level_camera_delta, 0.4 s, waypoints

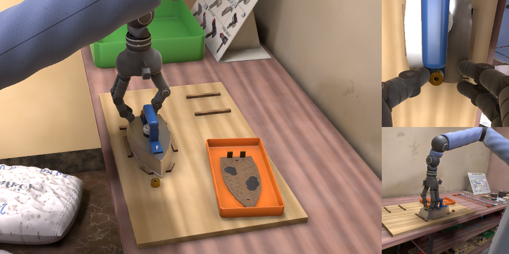R -106 738 1244, 0 100 1, -97 1 -25, 38, tips 0 -33 178, 15 27 178, -15 28 178. Base. Camera 830, 2 53 85, 100 -3 0

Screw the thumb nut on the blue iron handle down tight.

R510500515500500500495t500504499i500500500m500500500 B500500500
